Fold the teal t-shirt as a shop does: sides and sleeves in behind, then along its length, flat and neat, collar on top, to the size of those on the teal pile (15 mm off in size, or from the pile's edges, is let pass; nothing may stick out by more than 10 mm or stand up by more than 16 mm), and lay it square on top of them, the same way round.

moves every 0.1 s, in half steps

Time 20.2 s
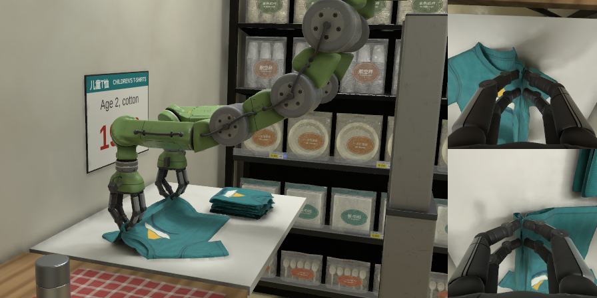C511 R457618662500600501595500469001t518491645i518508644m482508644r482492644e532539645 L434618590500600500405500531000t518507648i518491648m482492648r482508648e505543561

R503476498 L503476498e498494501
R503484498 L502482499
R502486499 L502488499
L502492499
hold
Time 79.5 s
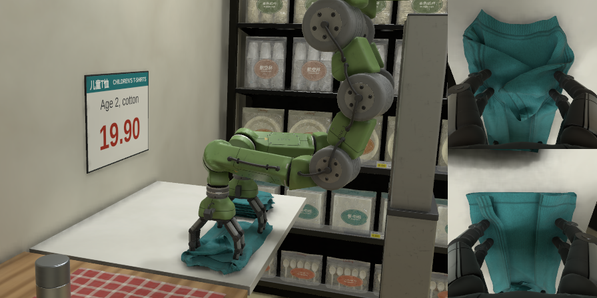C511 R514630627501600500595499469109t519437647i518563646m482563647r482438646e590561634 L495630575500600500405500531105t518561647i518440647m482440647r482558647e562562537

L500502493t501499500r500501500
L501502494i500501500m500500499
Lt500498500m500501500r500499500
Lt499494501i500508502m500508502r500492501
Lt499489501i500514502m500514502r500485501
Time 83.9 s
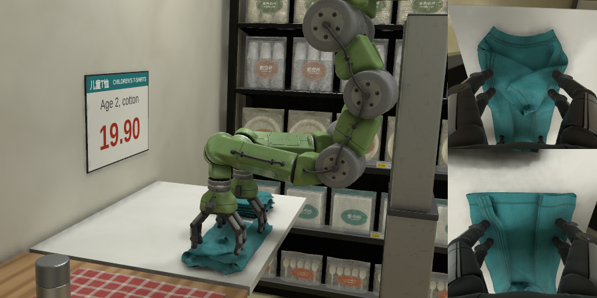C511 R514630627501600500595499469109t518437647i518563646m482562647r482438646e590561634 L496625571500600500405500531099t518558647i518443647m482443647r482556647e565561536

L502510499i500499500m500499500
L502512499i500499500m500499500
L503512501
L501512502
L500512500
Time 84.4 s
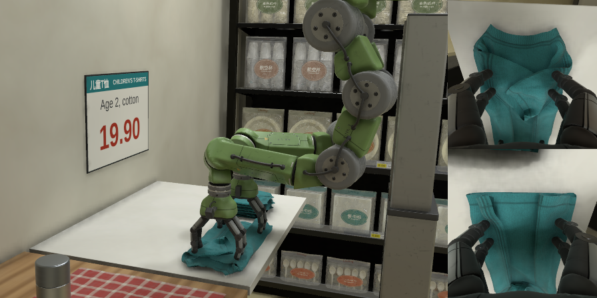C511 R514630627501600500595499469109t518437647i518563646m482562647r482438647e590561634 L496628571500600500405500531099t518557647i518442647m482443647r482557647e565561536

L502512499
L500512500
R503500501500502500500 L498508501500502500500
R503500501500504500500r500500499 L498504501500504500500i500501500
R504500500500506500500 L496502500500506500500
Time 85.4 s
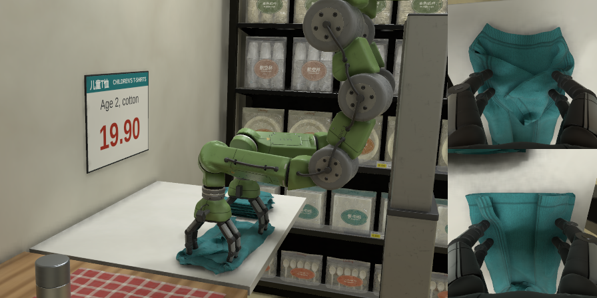C511 R515630626501600500592500461109t518437647i518563646m482562647r482438646e591561634 L492630572500600500408500539099t518557647i518442646m482442646r482557647e561562538

R510500496500514500500 L482500509500514500500t500501499
R508500495500514500500 L482500509500514500500
R508500495500514500500 L482502509500514500500
R507500496500514500500 L483502511500516500500
R507500496500514500500 L483500511500516500500
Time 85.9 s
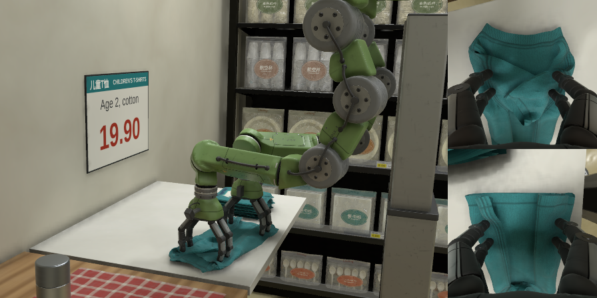C511 R517630625501600500585500448109t518437647i518563646m482562647r482437647e593561634 L487630575500600500415500552099t518557646i518442646m482443646r482557647e556562541

R508500495500514500500 L483500511500514500500t500500501i500501501m500501501
R508500495500514500500 L483500511500514500500
R508500495500514500500 L483500511501514502500
R507500496500514500500 L486502511501514502500i500502500
R507500496500514500500 L488502510500512500500
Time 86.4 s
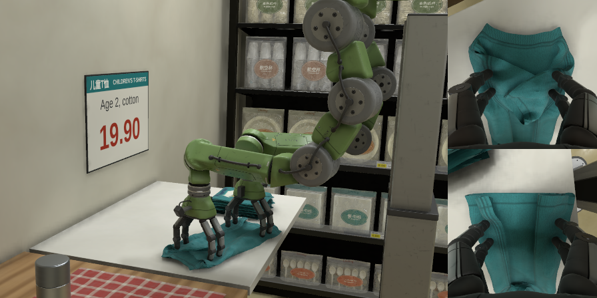C511 R519630624501600501578500437109t518437647i518563646m482562647r482437647e595561635 L482630578500600500422500563099t518557647i518442647m482442647r482557647e551562543

R507500496500510500500 L489502509500510500500
R505500497500508500500 L491502508500510500500
R502500496500506500500 L494502506t500501500
R502500496500504500500r500500499 L497502502500504500500
hold
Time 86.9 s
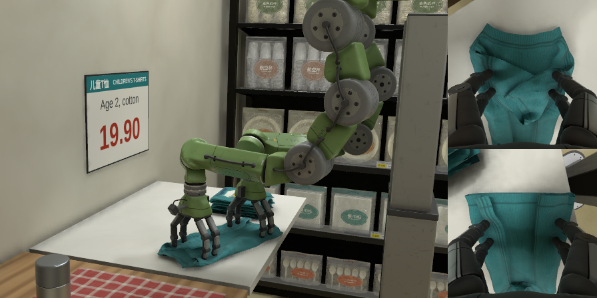C511 R520630623501600501573500432109t518437647i518563646m482562647r482437647e595561635 L480630580500600500427500568098t518557647i518444647m482443647r482557647e548562544

hold
Li500500499m500502500
Rr500500501
hold
R500500500500502500500 L500502500
R502500499 L500502500500502500500i500500501m500501500
R503500498500504500500 L498502501500504500500
R503500498500506500500 L496502505500504500500t500500499i500500501r500500499
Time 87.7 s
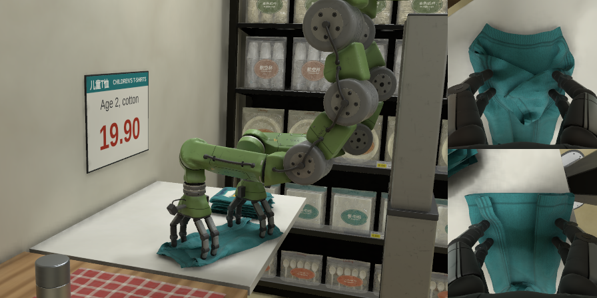C511 R520630623501600501572500431109t518437647i518563646m482562647r482437647e595561635 L480630580500600500428500569099t518557647i518443646m482443647r482557647e548562545

R503500498500506500500 L494502506500506500500
R505500497500508500500 L493500507500508500500
R504500495500510500500r500501499 L491500508500510500500m500501500
R506500494500512500500 L489502512500512500500
R506500494498514501500 L487502513500514500500t500501501m500500499r500500501
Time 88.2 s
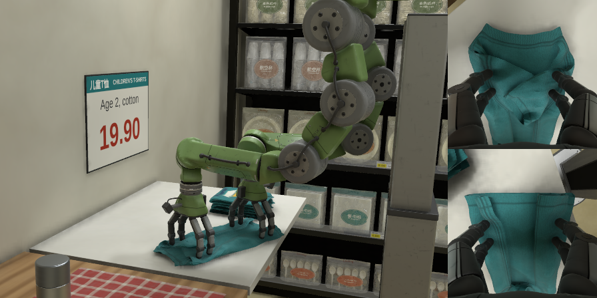C511 R521630622501600501567500426109t518437647i518563646m482562647r482438647e596562635 L478630582500600500433500574099t518557646i518442647m482443647r482557646e544561546

R506500494498514501500 L486500516501516502500
R503500493500514500500 L486500519501516502500
R504500495500516500500r500499501 L485500521500516500500m500500501
R504500495500516500500 L485500521500516500500
R504500495500516500500 L485500521500516500500
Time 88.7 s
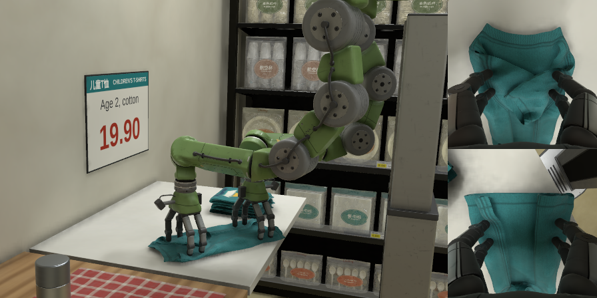C511 R522630621500600500555500417109t518437647i518563646m482562647r482437646e597562636 L473630588500600500445500584099t518558647i518442647m482442646r482557647e539560550

R504500495500516500500 L486500523500516500500i500501500
R505500497500516500500r500501500 L487500525500516500500
R505500497500516500500 L490502525500514500500
R504500495500516500500 L490502525501514502500i500501500m500501500
R504500495500516500500 L490500525501516502500
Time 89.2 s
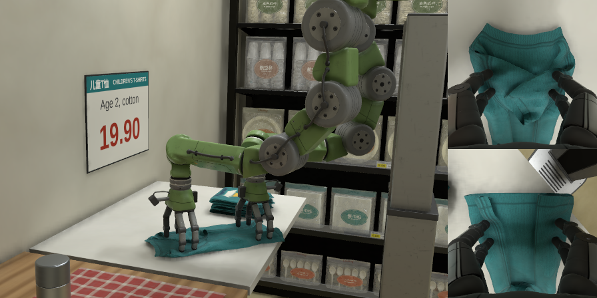C511 R523630620501600500542500409109t518437647i518563646m482562647r482438647e597562636 L469630595500600500457500590099t518558647i518443647m482442647r482557647e534559554

R505500497500514500500 L492500524500516500500m500502500
R505500497500514500500 L493500526500516500500t500500499
R504500495500516500500 L494502525500516500500
R504500495500516500500 L494500525500516500500
R506500494500516500500i500499501m500501500 L497500525500516500500
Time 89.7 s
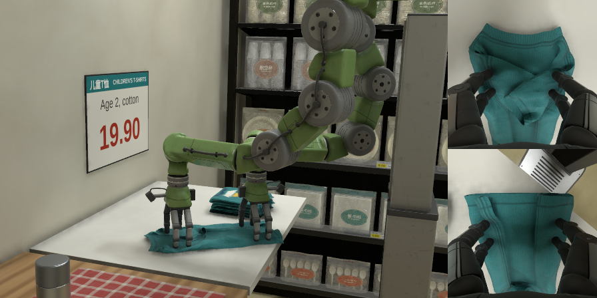C511 R523630619501600500530500405109t518437647i518563646m482562647r482438647e598562636 L467630601500600500470500595098t518557646i518443647m482443646r482557647e530557558

R508500495500516500500 L499500524501516502500
R510500494500516500500 L499500524501516502500t500500501
R509500492500516500500 L502500525500516500500m500501501
R507500493500516500500r500499500 L503500524500516500500
R508500495500516500500i500501500 L504500526502516499500
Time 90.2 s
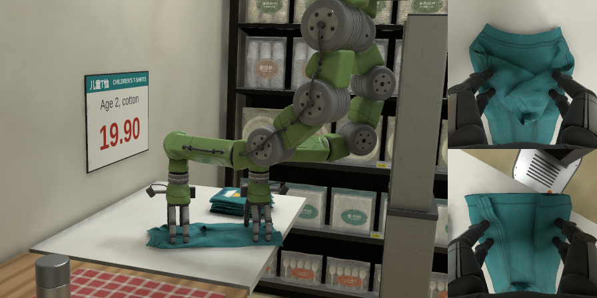C511 R525630617501600500516500401108t518437647i518562647m482563647r482438647e599562637 L467630607500600500484500599098t518557647i518443647m482443647r482557647e528555562

R508500495500516500500i500501499r500499499 L504500526502516499500
R508500495500516500500 L505500527500516500500m500501500
R508500495500514500500 L507500526500514500500
R510500494500514500500 L507500526501514502500
R509500492500516500500r500500501 L506502525501516502500
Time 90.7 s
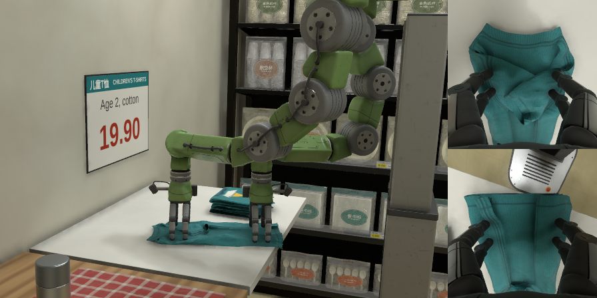C511 R527630616501600500500500400109t518437647i518562646m482563647r482437646e600562638 L468630615500600500499500600098t518557647i518443647m482443647r482557647e526554566

R507500493500516500500 L506500525500516500500
R506500491500516500500 L508500523500516500500
R508500490500516500500r500501500 L509500522500516500500
R509500487500516500500 L513500520500516500500
R511500488500516500500 L516502518500516500500
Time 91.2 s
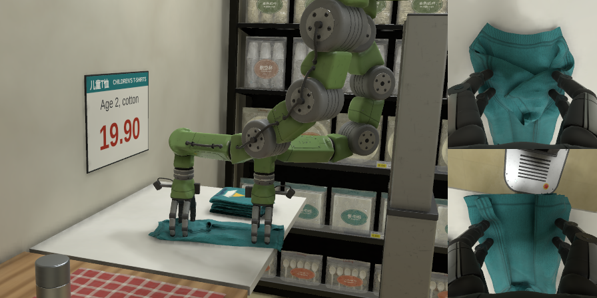C511 R529630613501600500485501401109t518437647i518562646m482563647r482437647e601562638 L470630621500600500514500599098t518557647i518443647m482443647r482557647e525552570

R513498487500514500500 L518500517500514500500t500501500m500501500
R513500487500514500500m500499500 L519500514502514499500
R511500488500512500500 L517500513502512499500i500500501
R511500488500510500500 L516502511500512500500i500499500
R510500489500508500500 L514502508500510500500i500501500
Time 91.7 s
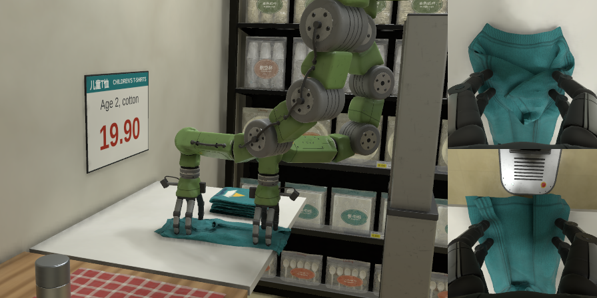C511 R532630610501600501474501404109t518437647i518563646m482562647r482438646e602562640 L474630626500600500526500597099t518557647i518442647m482443647r482557647e527552571

R508500490498508501500 L513500506500508500500i500501500
R507500493498506501500 L512500504i500501500
R506500494500504500500 L508500502500504500500
hold
L502500499
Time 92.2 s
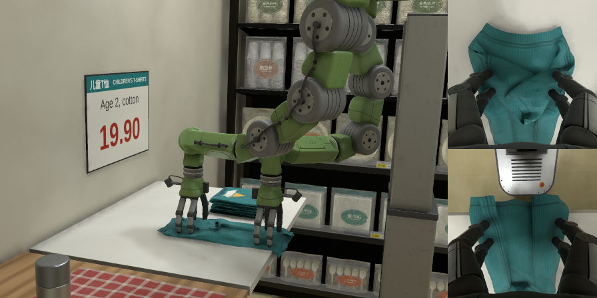C511 R533630609501600500469500405109t518437647i518563646m482562647r482437646e602562641 L476630627500600500531500595099t518558647i518443647m482443647r482557647e528552571

Lt499500500
Lt499500500
Lt500500499m500501499
Lt500500499
R502498499
R502494499 L502494499
R502488499 L502486499m500500501
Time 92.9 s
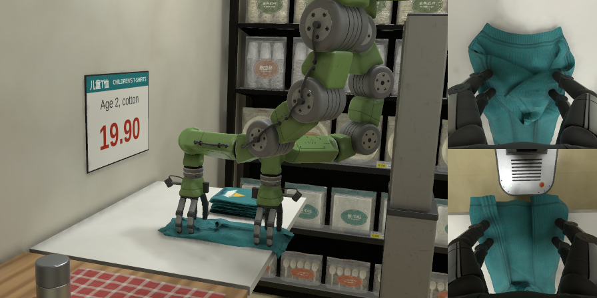C511 R533630609501600500469500405109t518437647i518563646m482562647r482437646e602562641 L476630627500600500531500595099t518558646i518443647m482443646r482557647e528552571

R502480499 L502476499
R502474499 L502468499t500500501
R502470499 L502466499
R502470499 L500464500
R502472499 L499464498
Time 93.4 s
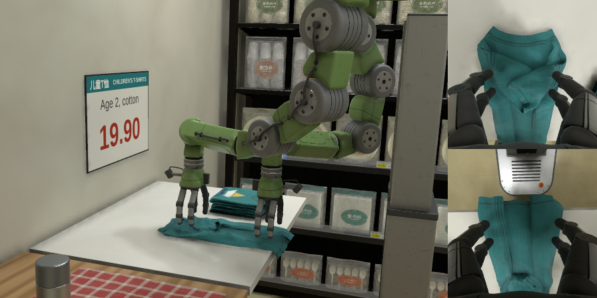C511 R533624609501600500469500405109t518437647i518563646m482562647r482437646e603561641 L477623627500600500531500595099t518558647i518443647m482443647r482557647e529551570

R501472497 L501466497
R501472497 L501466497
R502472499 L502466499
R500476500 L502474499
R499484498 L502482499
